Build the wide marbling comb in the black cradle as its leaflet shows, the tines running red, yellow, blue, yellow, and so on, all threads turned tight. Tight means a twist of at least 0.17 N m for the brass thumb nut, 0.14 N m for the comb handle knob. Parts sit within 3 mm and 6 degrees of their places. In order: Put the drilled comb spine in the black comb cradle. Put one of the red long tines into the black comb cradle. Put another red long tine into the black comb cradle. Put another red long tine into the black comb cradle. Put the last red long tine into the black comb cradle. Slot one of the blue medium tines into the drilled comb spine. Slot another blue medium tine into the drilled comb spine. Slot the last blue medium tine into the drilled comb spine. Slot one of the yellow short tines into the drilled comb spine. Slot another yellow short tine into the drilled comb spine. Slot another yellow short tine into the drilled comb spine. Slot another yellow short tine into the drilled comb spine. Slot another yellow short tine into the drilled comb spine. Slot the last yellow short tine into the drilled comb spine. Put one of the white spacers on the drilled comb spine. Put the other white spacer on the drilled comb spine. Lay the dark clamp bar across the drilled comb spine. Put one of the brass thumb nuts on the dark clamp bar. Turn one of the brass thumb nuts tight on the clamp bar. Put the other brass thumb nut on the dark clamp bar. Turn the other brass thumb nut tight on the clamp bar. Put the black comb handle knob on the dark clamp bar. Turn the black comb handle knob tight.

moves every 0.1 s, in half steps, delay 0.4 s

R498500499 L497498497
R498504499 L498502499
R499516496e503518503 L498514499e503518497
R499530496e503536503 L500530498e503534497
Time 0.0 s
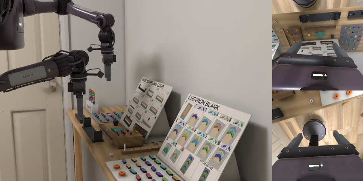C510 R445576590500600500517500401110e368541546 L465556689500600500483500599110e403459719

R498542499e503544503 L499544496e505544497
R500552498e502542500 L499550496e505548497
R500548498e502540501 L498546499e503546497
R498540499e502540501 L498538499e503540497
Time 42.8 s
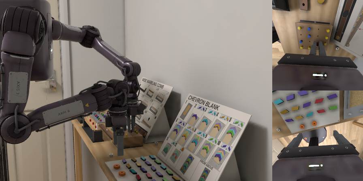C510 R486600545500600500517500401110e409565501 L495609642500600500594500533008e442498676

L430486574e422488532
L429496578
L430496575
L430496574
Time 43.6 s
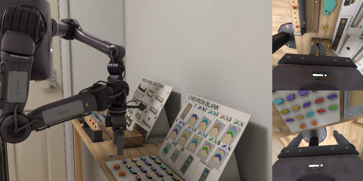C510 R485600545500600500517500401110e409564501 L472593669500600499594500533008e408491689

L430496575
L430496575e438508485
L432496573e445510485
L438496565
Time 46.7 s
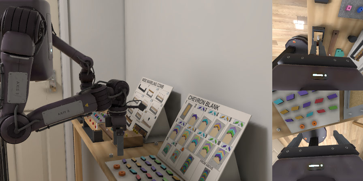C510 R486600545500600500517500401110e409565502 L435611711500600500594500533008e383493687

hold
hold
hold
hold
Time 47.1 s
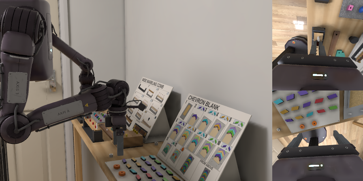C510 R485600545500600500517500401110e409565502 L434612711500600500594500533019e383493687

L500482498
L502466493
L516456475
L534456456
L550472438
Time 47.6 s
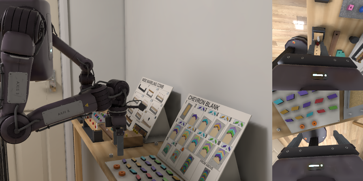C510 R486600545500600500517500401110e409565502 L434612711500600500594500533019e382493687

L561490425
L564498420
L564500420
L562498420
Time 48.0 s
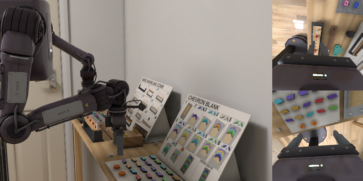C510 R485599545500600500517500401110e409565502 L440603704500600500594500533019e381492687

L562496420
L562496420e579502503
L564498420e584500497
L567498421e587500492
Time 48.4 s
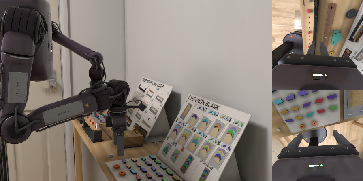C510 R486600545500600500517500401110e409565502 L454603687500600500594500533019e394493689

L562500420
L558498427
L552500435
L539514449
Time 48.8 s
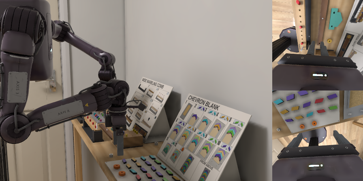C510 R486599545500600500517500401110e409564501 L469603669500600500594500533019e412493688

L526526464
L512538482
L502544493
L499534496500500498500
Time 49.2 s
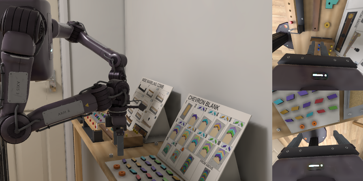C510 R486600545500600500517500401110e409565501 L482604654500600500594500533019e428496684

L500520498
L498508499
hold
hold
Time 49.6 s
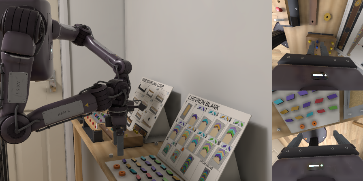C510 R486600545500600500517500401110e409565501 L484612650500600500594500533019e432500681

L500498498500500500481
hold
hold
hold
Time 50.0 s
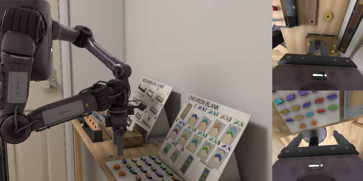C510 R486600545500600500517500401110e409565501 L484614650500600500594500533019e432500681

hold
hold
hold
hold
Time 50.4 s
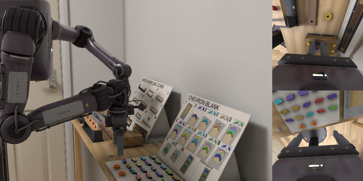C510 R486600545500600500517500401110e409565501 L484614650500600500594500533009e433500681

L500482498e500486502
L500462498
L500436498
L494416501
L473426525
L449452550
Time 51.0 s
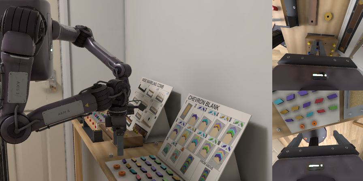C510 R486600545500600500517500401110e409565501 L484612650500600500594500533008e432498682

L435474568
L428490574
L426496575
L428494574
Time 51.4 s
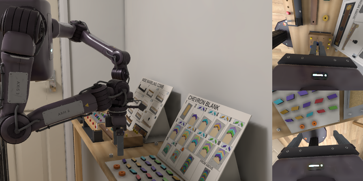C510 R486600545500600500517500401110e409565501 L481597655501600500594499533008e420493687

L430494574
L430494574
L428494574
L429496572
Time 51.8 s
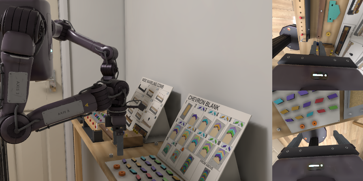C510 R485599545500600500517500401110e409565501 L463594674501600500594500533008e398492689

L436496566e446506483
L446496555
L461500541
L470508528
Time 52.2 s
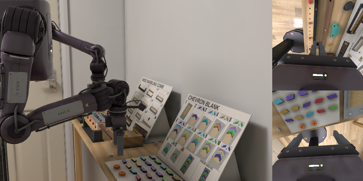C510 R485600545500600500517500401110e409565501 L448594691501600500594500533008e381492687

L482518517
L488526509
L495530503
L498530499
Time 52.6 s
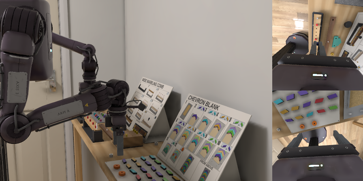C510 R485600545500600500517500401110e409565502 L439594701500600500594500533008e374493685

L499524496
L500518498
L497510497
hold
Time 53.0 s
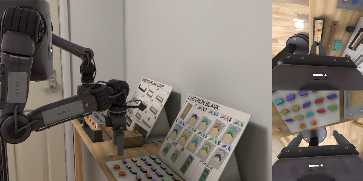C510 R486600545500600500517500401110e409565502 L437600703500600500594500533008e376492685

hold
L500506498
L500518498
L500526498
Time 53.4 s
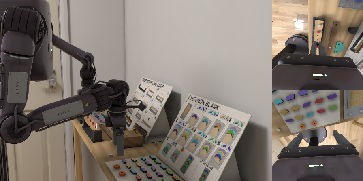C510 R486600545500600500517500401110e409565502 L437604703500600500594500533008e378492686

L498530499
L498524499
L498514499500500500512
hold
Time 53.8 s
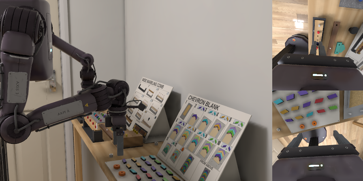C510 R485600545500600500517500401110e409565502 L437607703500600500594500533008e381492687

hold
L499498496
hold
hold
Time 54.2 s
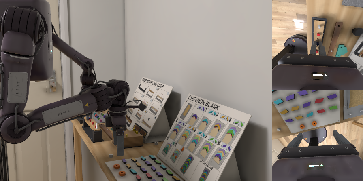C510 R486600545500600500517500401110e409565502 L437612703500600500594500533008e383493687

hold
L498484499
L500468494
L517456477
L533456459
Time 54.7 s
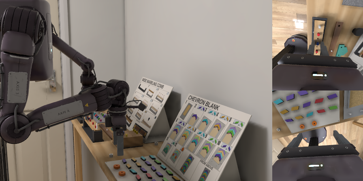C510 R486600545500600500517500401110e409565502 L437612703500600500594500533020e383493687

L549472440
L560490427
L565498424
L563498424
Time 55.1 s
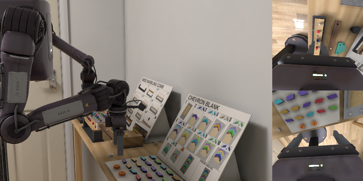C510 R485599545500600500517500401110e409565502 L441604698500600500594500533020e381492687

L563498422
L563498422
L563498422
L563498422e591502491
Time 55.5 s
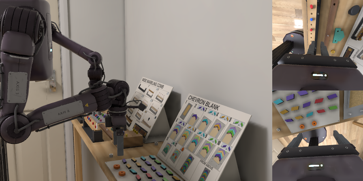C510 R486600545500600500517500401110e409565502 L455603682500600500594500533020e393493689

L563498422e593502485
L563498424e588506480
L556498430e580510475
L549500440e570510474
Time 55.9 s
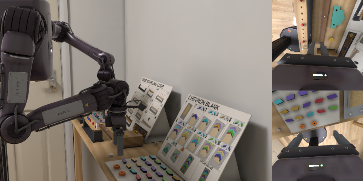C510 R486599545500600500517500401110e409565501 L468603667500600500594500533020e411494688

L536514454e558512475
L525528467e544516478
L512540482e529518484
L503542495
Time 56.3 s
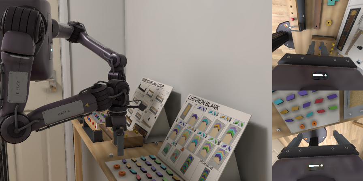C510 R486600545500600500517500401110e409564501 L483603649500600500594500533020e429496683

L498534499
L498520499
L500508498
hold
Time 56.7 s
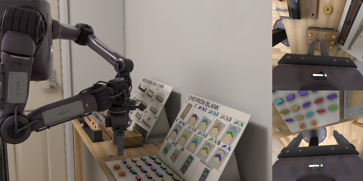C510 R486600545500600500517500401110e409565501 L486612645500600500594500533020e436499679

hold
L498498499500500500480
hold
hold
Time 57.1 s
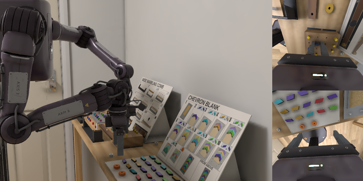C510 R486600545500600500517500401110e409565501 L486615645500600500594500533020e437501679

hold
hold
hold
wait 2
L500482498
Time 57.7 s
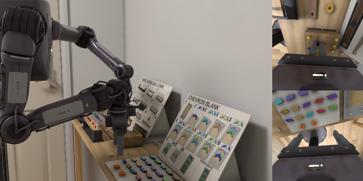C510 R485600545500600500517500401110e409565501 L486615645500600500594500533008e436501679

L500462498
L499434496
L494414501
L471426524
L444454549
L428476564
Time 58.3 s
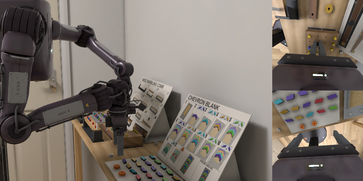C510 R486600545500600500517500401110e409565501 L486609645500600500594500533008e434498681

L423490569
L421496570
L422494567
L422494567
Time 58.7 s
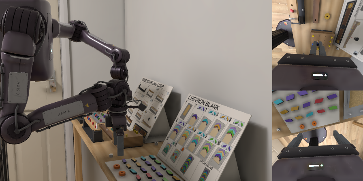C510 R486600545500600500517500401110e409565501 L476595655500600500594500533008e418493687

L425494569
L429494563
L438496555
L453502541
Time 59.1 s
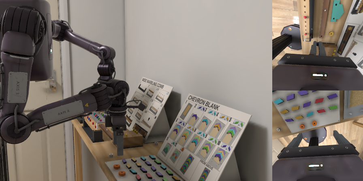C510 R485600545500600500517500401110e409565501 L461594669500600499594500533008e395492689

L466508529e471504491
L480516518e488508493
L488526509
L495530503
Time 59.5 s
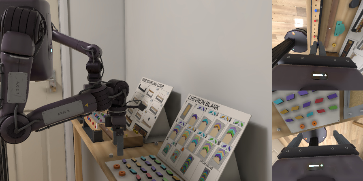C510 R485599545500600500517500401110e409565502 L447594683500600499594500533008e380492686

L496532499
L499526496
L499518496
L498508499
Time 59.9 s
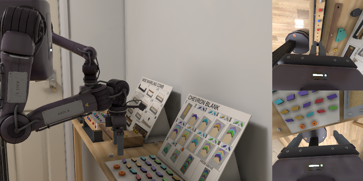C510 R486600545500600500517500401110e409564502 L443599687500600500594500533008e379493686

hold
hold
hold
L497508497
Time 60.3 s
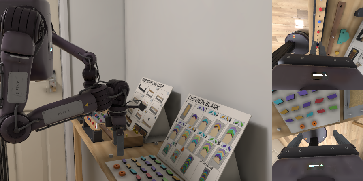C510 R486600545500600500517500401110e409564501 L443604687500600500594500533008e381493687

L498518499
L498526499
L500530498
L500524498
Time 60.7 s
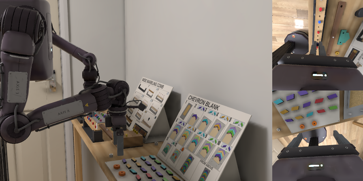C510 R485600545500600500517500401110e409564501 L443606687500600500594500533008e382493687

L500514498502500500512
hold
L497500497
hold
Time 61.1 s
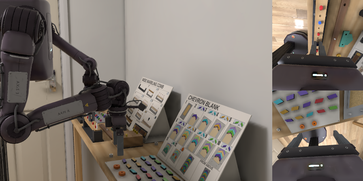C510 R486600545500600500517500401110e409564501 L443612687500600500594500533008e386493688

hold
hold
hold
hold
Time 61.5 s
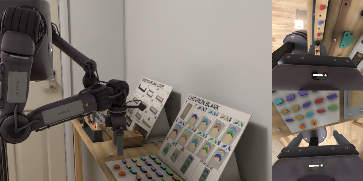C510 R485600545500600500517500401110e409564501 L443612687500600500594500533020e387493688

L500480498
L502462493
L519456470
L540458445
L555474426500500500500
L564492418
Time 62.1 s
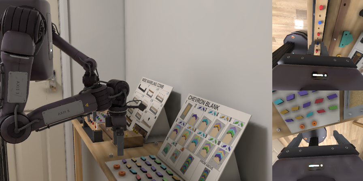C510 R486599545500600500517500401110e409564501 L444607686500600500594500533020e384493688

L567498413
L564498411
L564498411
L565498413
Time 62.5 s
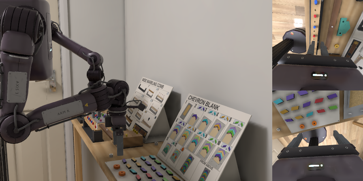C510 R486600545500600500517500401110e409565502 L455603672500600500594500533020e395493689

L563498416
L556500422
L546510437
L534524454
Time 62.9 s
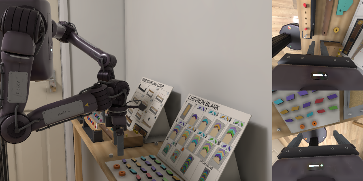C510 R486599545500600500517500401110e409564501 L469603652500600500594500533020e417495687

L518536473e540514479
L505546488
L500538498
L498524499
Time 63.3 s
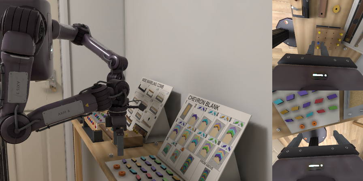C510 R486600545500600500517500401110e409564501 L481607637500600500594500533020e433499681

L498510499
hold
L500498498
L500498498500500500480
